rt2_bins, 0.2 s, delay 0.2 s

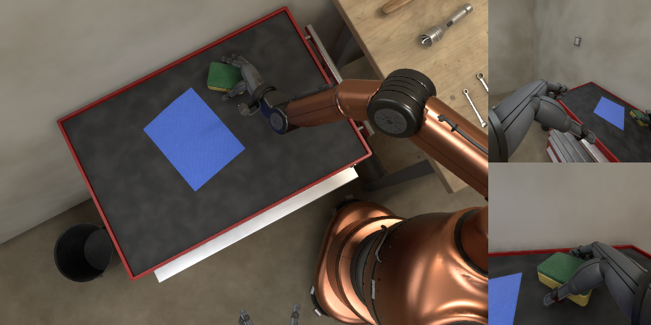R 698 -345 24, 78 11 -62, 27 -95 16, 81, tips 13 -10 103, 18 89 104, 3 90 105, -10 91 102. L 442 140 258, 37 -79 -48, -91 -42 -2, 81, tips 13 10 103, 18 -89 104, 3 -89 105, -11 -90 102. Camera 522 2 1103, 6 -14 -99, -95 -30 -2

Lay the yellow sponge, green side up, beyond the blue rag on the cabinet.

0 128 128 127 128 128 128 0 128 130 128 128 126 128 128 126 128 128 126 128 128 128 128 128 128 128 0 128 128 128 128 128 128 128 128 128 128 128 128
